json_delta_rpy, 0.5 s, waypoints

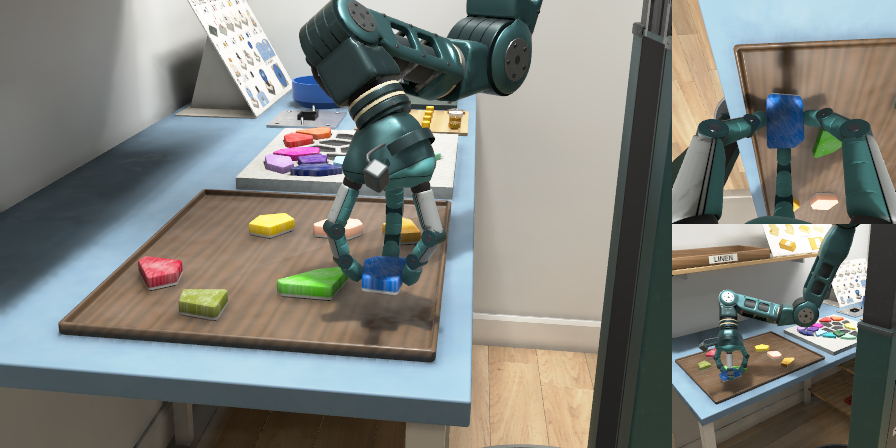R 276 336 64, 1 1 -100, 80 -60 0, 46, tips 0 -30 153, 29 17 152, -27 16 152. Base. Camera 262 1184 395, 8 -94 -32, -100 -8 0

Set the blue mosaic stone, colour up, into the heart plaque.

{"arm": {"position": {"x": 105.9, "y": -98.1, "z": 36.0}, "rotation": {"roll": 10.6, "pitch": -26.2, "yaw": 8.5}, "grip": 0.21, "thumb": {"thumb_x": 0.0, "thumb_y": 6.3, "thumb_z": -1.8}, "index": {"index_x": -5.8, "index_y": -3.9, "index_z": -1.6}, "middle": {"middle_x": 5.7, "middle_y": -3.5, "middle_z": -1.6}}, "base": {"forward": 0.3, "left": 0.0, "turn_left": 0.0}}
